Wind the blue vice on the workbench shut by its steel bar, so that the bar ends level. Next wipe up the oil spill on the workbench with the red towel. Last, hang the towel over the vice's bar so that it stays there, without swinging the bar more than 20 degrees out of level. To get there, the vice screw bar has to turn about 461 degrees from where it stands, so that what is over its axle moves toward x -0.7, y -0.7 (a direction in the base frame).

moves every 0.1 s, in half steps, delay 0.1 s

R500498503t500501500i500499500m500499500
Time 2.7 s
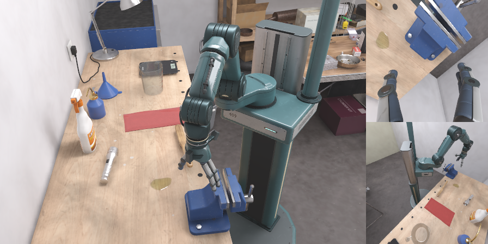C537 R505673414500600500578500438106t500437622i510562623m490562623e524591463

R510498505497502506500t500505500i500495500m500495500
R527500505493506512500
R542500507488510519500t500504500i500496500m500496500
R554498507486514526500t500504500i500496500m500496500
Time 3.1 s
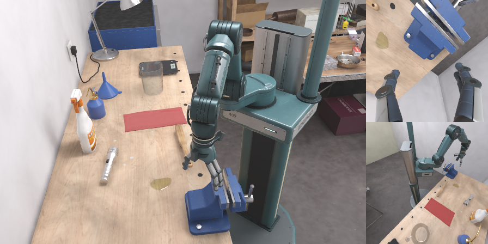C537 R510673415491599495575504434101t500441623i510557624m490557624e529588466

R561498506485516528500t500504500i500496500m500496500
R563500506483516529500i500496500m500496500
R563500506483516529500t500503500i500496500m500496500
R563500506483516529500i500497500m500497500
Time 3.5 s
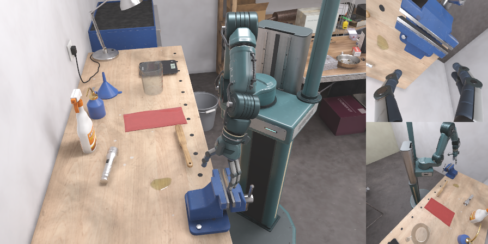C537 R522673416471595487567511426093t500445623i510553624m490553624e538585470

R562500508483516529500t500503500i500497500m500497500
R561500506483516529500t500503500i500497500m500497500
R561500506482518528500t500503500i500496500m500496500
R561500506482518528500t500503500
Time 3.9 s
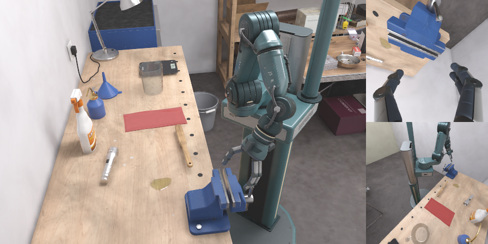C537 R537673416446582480553514417085t500449623i510549624m490549624e552585465

R561502506483516529500t500503500i500496500m500496500
R558506506482516531500t500503500i500496500m500496500
R558512506481516529500t500503500
R555516506483516529500t500503500i500496500m500496500
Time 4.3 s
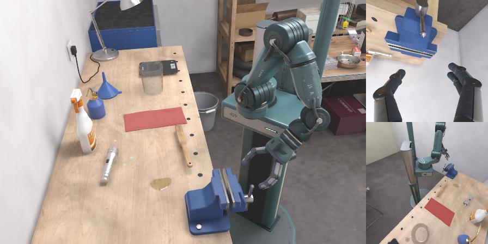C537 R550674417427565478540514409077t500453623i510545624m490545624e571590455

R552524506483516529500t500503500i500496500m500496500
R551534504483516529500t500503500i500496500m500496500
R547544503483516529500t500503500i500496500m500496500
R544556503482516528500t500503500i500496500m500496500
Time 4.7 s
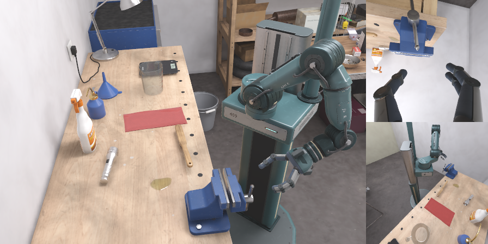C537 R561681417412543481525510404070t500456623i510540624m490540624e593604444

R538566503484516526500t500503500i500496500m500496500
R532574502485514528500t500504500i500496500m500496500
R525566504486512524500i500496500m500496500
R520550503490508518500t500504500i500495500m500495500
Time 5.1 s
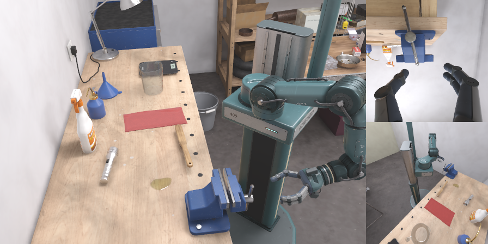C537 R569695417403522487513502401062t500460623i510536623m490536623e609628437

R511530503495504510500i500495500m500495500
Rt500503500i500495500m500495500
R499500501499500499500t500503500i500495500m500495500
Rt500504500i500495500m500495500
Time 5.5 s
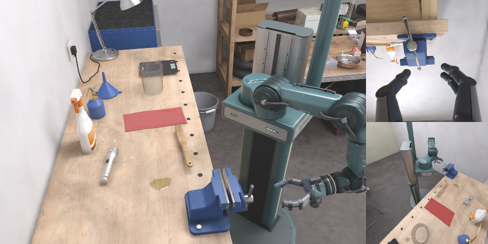C537 R570699417402517489511500401053t500463623i510531624m490531624e612634436

R499500501500500500500t500504500i500495500m500495500
Rt500504500i500495500m500495500
Rt500505500i500494500m500494500
Rt500505500i500494500m500494500
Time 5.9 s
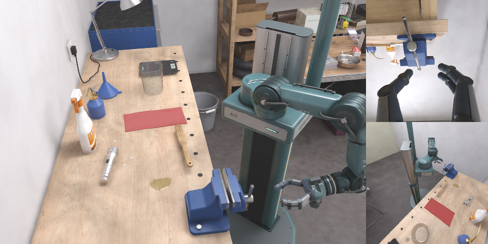C537 R570699417402517489511500401043t500468623i510525624m490525624e612635436

Rt500505500i500494500m500494500
Rt500506500i500494500m500494500
Rt500506500i500494500m500494500
Rt500506500i500494500m500494500
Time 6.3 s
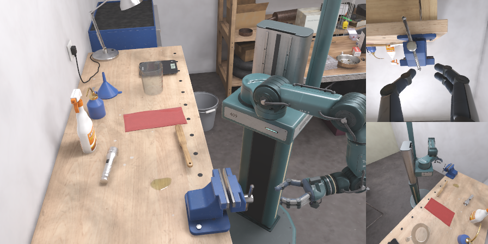C537 R570699417402517489511500401030t500474623i510518624m490518624e612635436

Rt500506500i500494500m500494500
Rt500506500i500494500m500494500
Rt500506500i500494500m500494500
Rt500506499i500494499m500494499
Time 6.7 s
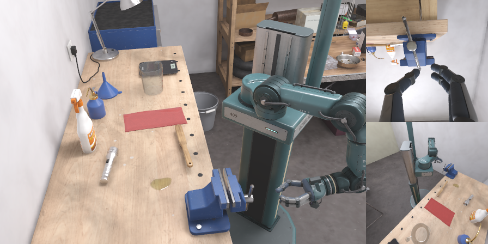C537 R570699417402517489511500401016t500481623i510512624m490512624e612635436

Rt500506499i500494499m500494499
R480500499t500506500i500494500m500494500
R452502496t500505500i500495500m500495500
R425502490t500505500i500496500m500496500
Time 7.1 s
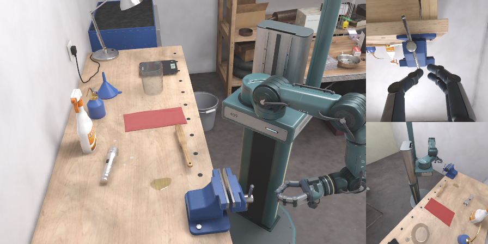C537 R566700417402517489511500401003t500488622i510506623m490506623e609634434

R410504489t500505500
R418500497t500505500
R442496511t500505500
R465490527t500501500i500499500m500499500
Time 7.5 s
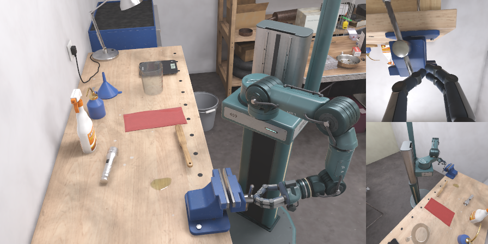C537 R549700416402517489511500401000t500493622i510503623m490503623e598633430

R483484540t500509496i500492497m500492497
R490486553t500517490i500484492m500484492
R488494563t500517488i500483490m500483490
R488508566t500519486i500480488m500480488
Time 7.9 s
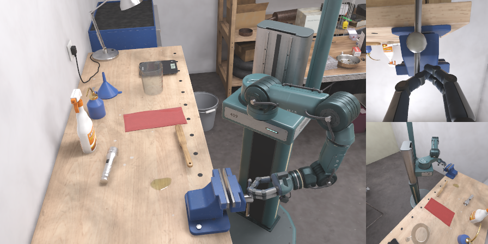C537 R547698425402518488512500401000t500502618i510500622m490500622e601630433

R488526566t500514490i500484490m500484490
R490542559t500518486i500478486m500480487
R493556551t500516488i500480487m500487491
R499568534t500513490i500481488m500490493
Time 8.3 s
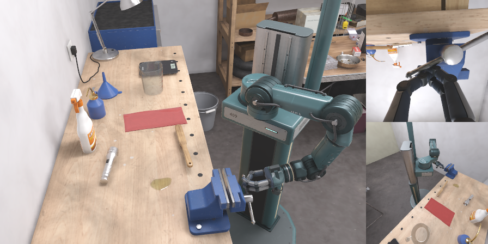C537 R544706437402517489512500401000t500506616i510501622m490491617e607640437

R502574514t500508494i500484491m500496498
R502572487t500500501i500496498m500502501
R500564465t500488508i500510506m500512507
R500554448t500490507m500511506
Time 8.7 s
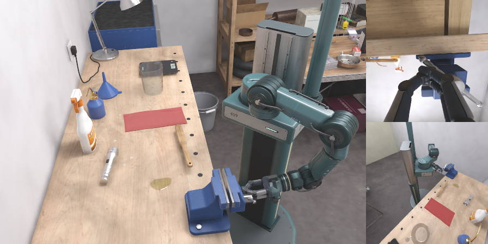C537 R546721435402517489511500401000t500506616i510493618m490493619e606654437

R499540435t500514491i500486493m500486492
R498518428
R498498425t500515490
R501476428t500514491i500487491
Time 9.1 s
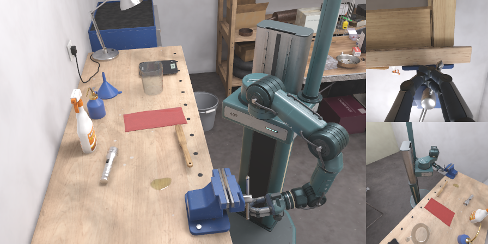C537 R546725421402517489511500401000t500507616i510491619m490486616e599658431

R502456438t500515490
R497440456t500489506i500512504m500518508
R494430476t500488506
R493424496
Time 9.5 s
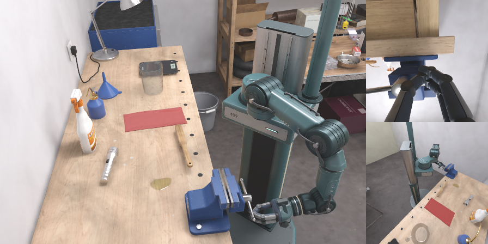C537 R547714411402518489511500401000t500506618i510495620m490490618e595647427

R493422512
R496432534
R494444555
R491462566t500518486i500480487m500483489
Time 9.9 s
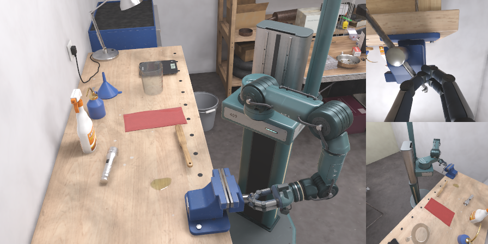C537 R546700417402518488512500401000t500507617i510497620m490493619e596633430

R488482569t500489505i500504503m500507504
R488500566t500516487i500482489m500484490
R492512559
R494522547i500480487
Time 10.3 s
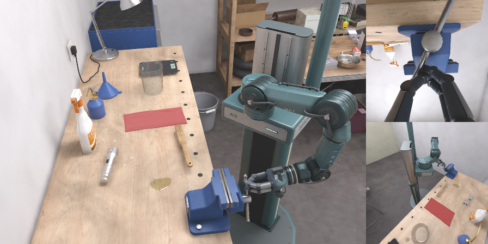C537 R544699430402517488512500401000t500511615i510495621m490489617e601632435

R496526539t500513489i500481487m500489492
R499526531t500486507i500507503m500512506
R501526524i500509503m500514506
R501524518t500487506i500509503
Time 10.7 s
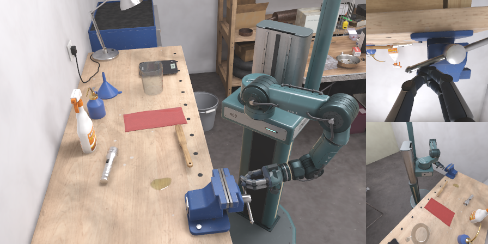C537 R543704436402517489512500401000t500507617i510496621m490492619e605638438

R500522514m500511504
R498516510
hold
R507494504
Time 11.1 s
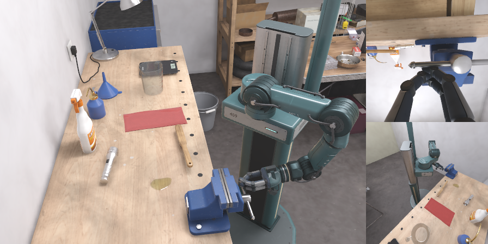C537 R543707438402517489511500401000t500507617i510498621m490493619e606641439

R517478503i500506502
R535468505
R554468507t500489505m500510505
R555472509i500507503
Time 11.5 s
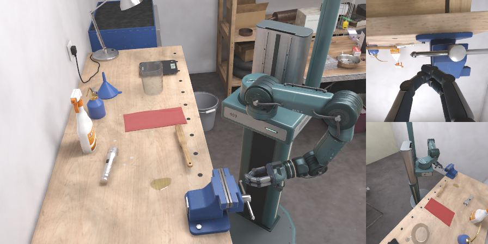C537 R550701439402518489511500401000t500507617i510496621m490493619e611634442

R544480508
R524488505
hold
R499500501i500508504
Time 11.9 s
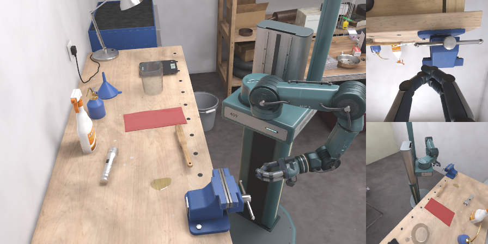C537 R557699440402517489511500401000t500507617i510496621m490493619e614631445

Rt500489504
hold
hold
hold
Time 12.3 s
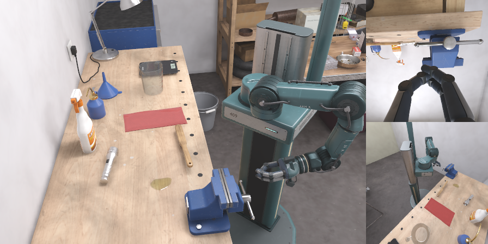C537 R557699440402517489511500401000t500506617i510496621m490493619e614631445

R497498503
Rt500489504i500509504
hold
hold
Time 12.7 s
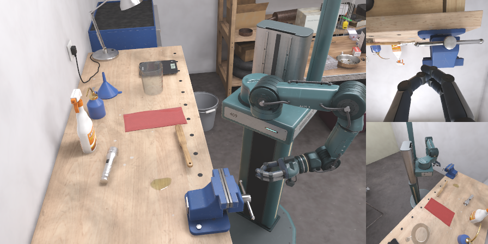C537 R557699440402517489511500401000t500505616i510496621m490492619e614631445

Rm500511506
Ri500510505
hold
hold
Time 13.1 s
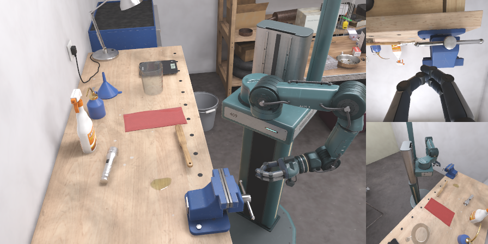C537 R557699440402517489511500401000t500505616i510495621m490493620e614631445

Rt500490504
hold
Rt500490504
Ri500511505
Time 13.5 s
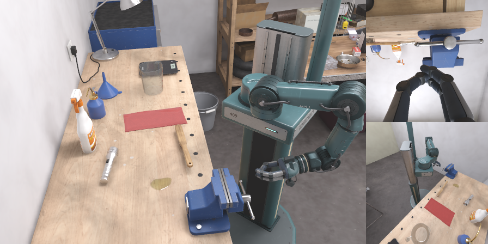C537 R557699440402517489511500401000t500504616i510495621m490493620e614631445

Rt500490504
hold
hold
hold
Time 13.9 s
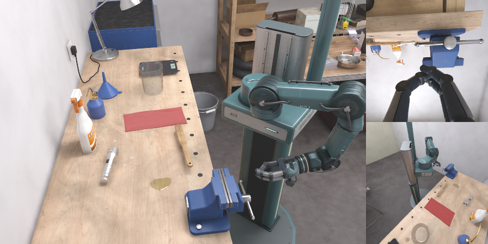C537 R557699440402517489511500401000t500504616i510494621m490493620e614631445

Rt500490503m500511505
hold
hold
hold
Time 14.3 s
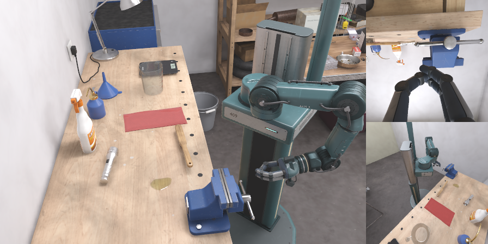C537 R557699440402517489511500401000t500503615i510493620m490493620e614631445

Ri500512505
Rt500491503
hold
Ri500512505m500510505
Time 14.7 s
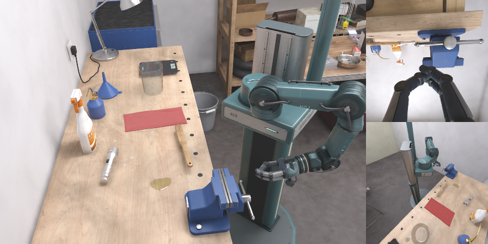C537 R557699440402517489511500401000t500502615i510493620m490493620e614631445

Rt500490503m500511505
Ri500513506
Rt500494502i500510504m500509504
Rt500493502
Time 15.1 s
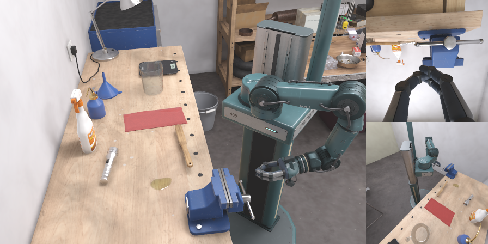C537 R557699440402517489511500401000t500501614i510493620m490493620e614631445

Rt500457508i500511505m500510505
Rt500440505i500511505m500509505
Rt500443503i500511505m500510505
Rt500471499i500502500m500502500
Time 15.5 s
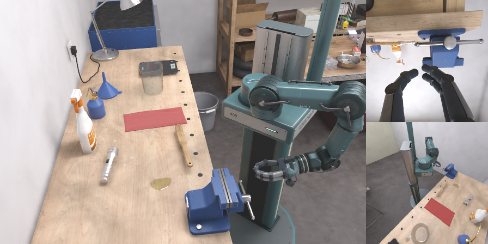C537 R557699440402517489511500401032t500454622i510501624m490500624e614631445

Rt500510499i500488492m500489492
Rt500532499i500479485m500480485
Rt500532498
Rt500492499i500512506m500512506
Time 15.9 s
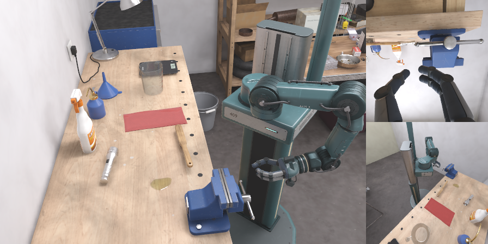C537 R557699440402517489511500401000t500472621i510485613m490485612e614631445

Rt500488500
Rt500495501
Rt500504500i500508504
Rt500500501
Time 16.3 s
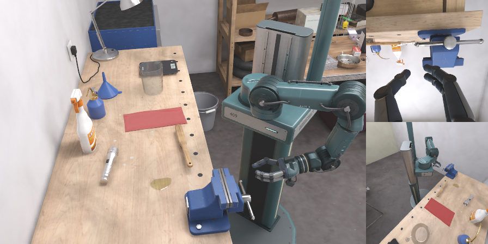C537 R557699440402517489511500401022t500465622i510502623m490502623e614631445

Rt500496500
Rt500502500
hold
Rt500505500
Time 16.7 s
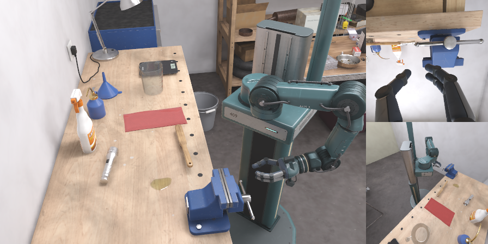C537 R557699440402517489511500401023t500465622i510503624m490503623e614631445

Rt500505500
Rt500505500
Rt500505500
Rt500505500
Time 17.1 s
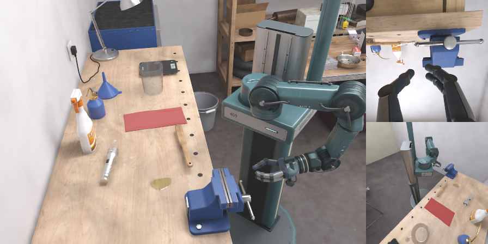C537 R557699440402517489511500401018t500471622i510503624m490503623e614631445

Rt500505500
Rt500505500
R496494498500500494500t500502500i500520499m500520500
R493482493502500487500t500493500i500529499m500526500
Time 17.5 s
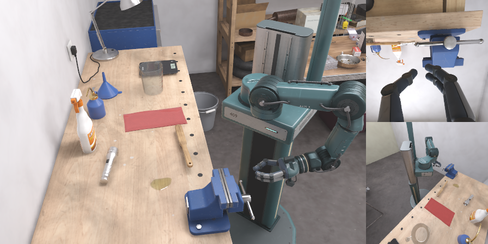C537 R556698439402519489511500401015t500476622i510505624m490506623e613630445

R491468487504500477500t500483500i500534499m500532500
R486458483504500469500t500476500i500533500m500533500
R484452480505498465500t500473500i500531500m500532500
R484452480504498463500t500480500i500521500m500526499
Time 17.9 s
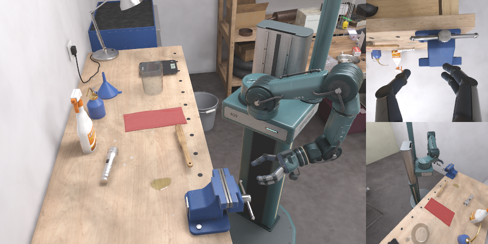C537 R554690436409540490512501401076t500454623i510545624m490544625e600610446

R481454482504498463500i500515499
R476456484505500465500t500493500e388422536
R472458488505500465500e378440548
R463460493503498465500e376452558
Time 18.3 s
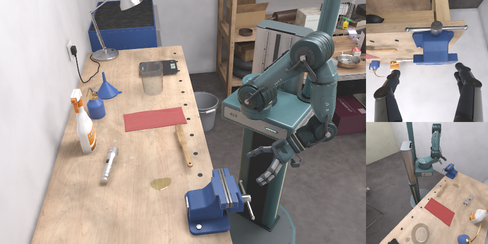C537 R550681432424564491512501401104t500440623i510559623m490559623e575592454

R452466501503498465500e379462564
R442472511505498465500e386472568
R433478519505500465500e389480577
R421482527505500465500e395486584
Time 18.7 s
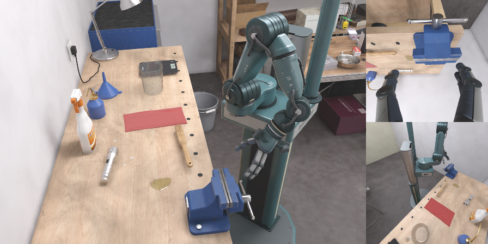C537 R538675433444583493514501401105t500439623i510559623m490559623e548586471

R410486535505498465500e409490588
R405488539504498463500
R405492545505500465500
R408494554505500468500
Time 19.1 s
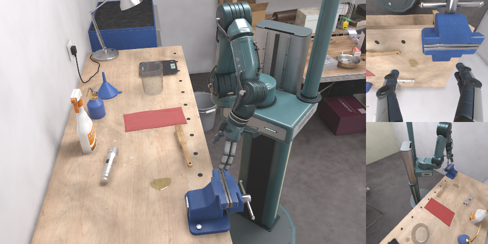C537 R518673441469595496514500401106t500439623i510559623m490559623e532584489

R410498562504498472500
R416502571504498477500
R424504577503498480500
R431508581503498483500
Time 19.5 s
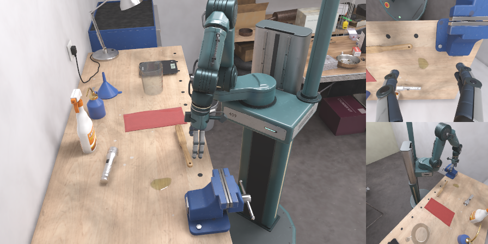C537 R500674456488599498514500401106t500439623i510559623m490559623e526584500

R436510584503498489500
R443514589502498493500
R449516592502498496500
R452516595502498496500
